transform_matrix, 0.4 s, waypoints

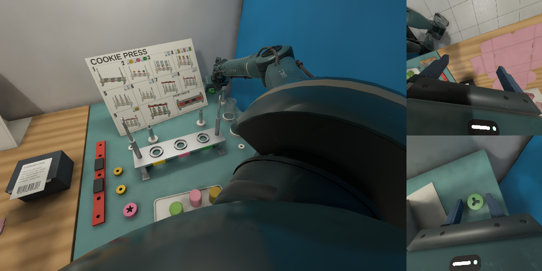R 528 -715 26, 47 -37 -80, -61 -80 1, 52. L 431 340 296, 0 0 -100, 88 48 0, 110. Base. Head -52 47. Camera 78 -63 503, 42 -54 -73, -79 -62 0
right matrix: 0.638 -0.606 0.475 0.528 -0.481 -0.795 -0.370 -0.715 0.602 0.008 -0.798 0.026; gripper: 0.052
left matrix: -0.483 0.876 -0.001 0.431 0.876 0.483 -0.002 0.340 -0.002 -0.002 -1.000 0.296; gripper: 0.110
base: 0.000 0.000 0.000
head: -0.906 0.817

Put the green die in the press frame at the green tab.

right matrix: 0.637 -0.607 0.475 0.528 -0.480 -0.795 -0.371 -0.715 0.603 0.008 -0.798 0.025; gripper: 0.031
left matrix: -0.483 0.876 -0.001 0.431 0.876 0.483 -0.002 0.340 -0.002 -0.002 -1.000 0.295
